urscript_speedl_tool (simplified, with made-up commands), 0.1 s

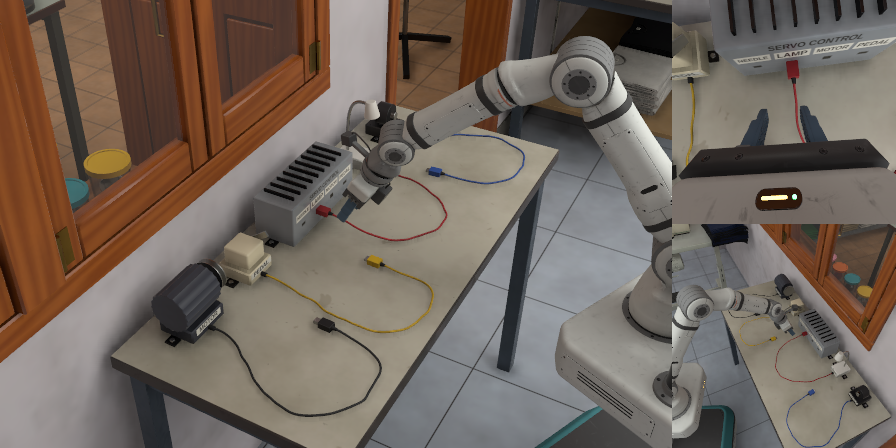R 24 1077 1472, -40 88 25, 53 0 85, 44. Camera 1925, 0 60 80, 100 1 0

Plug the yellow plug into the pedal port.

speedl(in_tool([-0.176, -0.061, -0.054, -0.06, 0.01, 0.09]), a=5)
rq_move(154)
